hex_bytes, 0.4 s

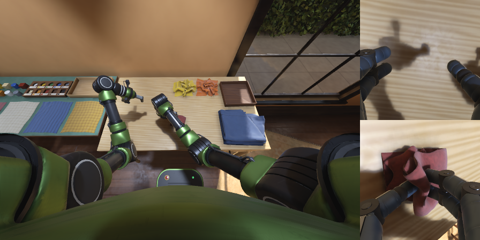R -41 770 422, 58 82 5, 82 -57 -8, 5, tips 0 -10 144, 12 12 146, -12 12 146. L -297 644 485, 0 95 31, 100 0 0, 71, tips 0 44 146, 12 -44 147, -12 -44 147. Base. Head 0 62. Camera 1625, 0 88 47, 100 0 0

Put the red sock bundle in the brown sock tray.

8007E87D9800800800C2A80078F8098008658088008608088008008008008008006E2800800800800800800800800800800800800800800
